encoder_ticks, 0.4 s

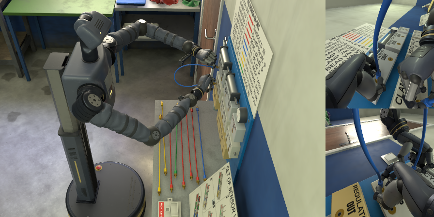R joints 50 -3 -62 64 -30 -1 38, 651 232 1047, 76 48 -43, -4 71 71, 2, tips 19 34 106, 18 57 109, 7 45 63, -10 43 56, -22 42 51. L joints 75 64 -83 93 18 24 30, 651 216 1162, 79 -43 -44, 0 71 -71, 2, tips 18 -34 105, 19 -58 108, 7 -45 63, -10 -44 55, -22 -42 50. Torso joints 759. Base. Camera 407 -1213 2197, -2 73 -68, 100 4 1
2620,2013,1347,2781,1706,2042,2475,2,19,34,106,18,57,109,7,45,63,-10,43,56,-22,42,51,2899,2774,1104,3101,2258,2325,2390,2,18,-34,105,19,-58,108,7,-45,63,-10,-44,55,-22,-42,50,759,0,0,2048

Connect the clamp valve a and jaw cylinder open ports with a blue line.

2623,2009,1353,2764,1705,2052,2474,0,19,43,102,20,47,102,7,44,63,-11,43,56,-21,42,51,2899,2766,1102,3090,2257,2327,2391,0,19,-46,99,21,-46,101,7,-45,63,-10,-43,56,-22,-42,50,759,0,0,2048
